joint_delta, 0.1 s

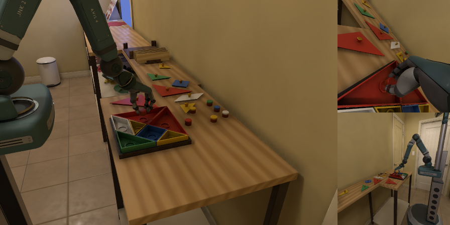R joints -17 25 139 -21 0, 462 136 63, 0 0 -100, 96 28 0, 21, tips 15 28 124, 22 63 126, 4 65 126. Torso joints 686. Base. Camera 266 -731 532, 29 83 -48, 94 -34 -1

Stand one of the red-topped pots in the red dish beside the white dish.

R499526499474501485t501506498i500496499m500498499 B500500500
